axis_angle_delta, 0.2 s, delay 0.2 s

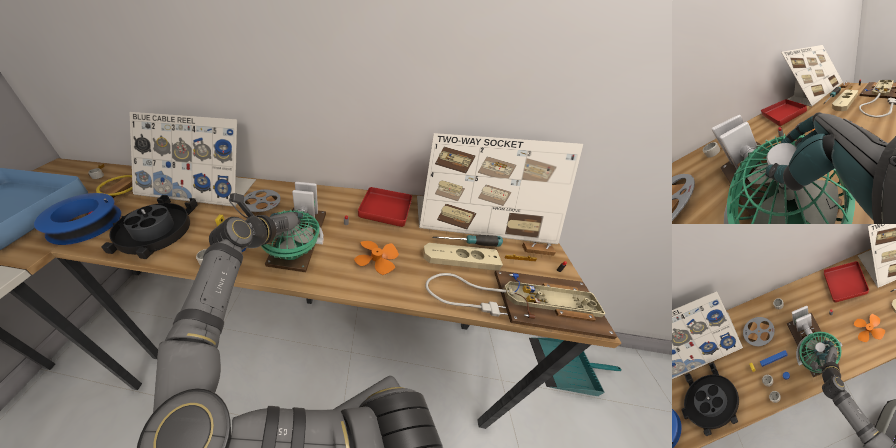R 583 -25 139, 79 -22 -58, -27 -96 0, 18, tips 13 21 103, 12 66 104, 6 37 53. Base. Camera 16 121 600, 68 -35 -65, -46 -89 0

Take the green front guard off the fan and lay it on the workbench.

position: -0.2 -0.1 1.2; rotation: -0.28 -0.63 -0.72 0.4; gripper: 0.1; thumb: 0.7 4.5 -2.9; index: 1.1 -5.6 -3.7; middle: 0.0 0.0 0.0
base: 0.0 0.0 0.0
